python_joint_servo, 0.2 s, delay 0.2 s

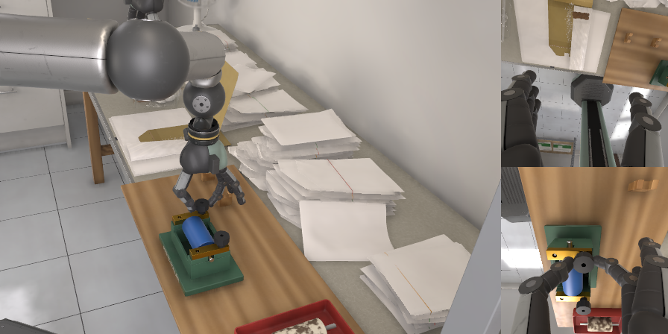R joints 95 41 -111 100 -74 1 147, 521 -238 113, -1 -1 -100, 100 2 -1, 24, tips 0 -23 145, 23 81 144, 0 19 146, -23 79 145. L joints 129 22 -123 98 -69 33 -109, 544 133 320, 0 0 -100, 0 -100 0, 126, tips 0 76 145, 23 -74 147, 0 -74 147, -23 -74 147. Torso joints 728. Base. Camera 174 -1005 726, 43 73 -53, 88 -48 6
right.servo_j([1.665, 0.721, -1.929, 1.748, -1.283, 0.016, 2.571])
right.gripper.move(0.024)
right.move_thumb(0.000, -0.023, 0.145)
right.move_index(0.023, 0.081, 0.144)
right.move_middle(0.000, 0.019, 0.146)
right.move_ring(-0.023, 0.079, 0.145)
left.servo_j([2.248, 0.388, -2.142, 1.710, -1.205, 0.572, -1.894])
left.gripper.move(0.126)
left.move_thumb(0.000, 0.076, 0.145)
left.move_index(0.023, -0.074, 0.147)
left.move_middle(0.000, -0.074, 0.147)
left.move_ring(-0.023, -0.074, 0.147)
torso.move(0.728)
base.move(0.000, 0.000, 0.000)

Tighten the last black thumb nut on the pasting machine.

right.servo_j([1.674, 0.723, -1.938, 1.753, -1.275, 0.016, 2.677])
right.gripper.move(0.028)
right.move_thumb(0.000, -0.025, 0.145)
right.move_index(0.023, 0.080, 0.144)
right.move_middle(0.000, 0.023, 0.147)
left.servo_j([2.249, 0.388, -2.142, 1.709, -1.206, 0.574, -1.895])
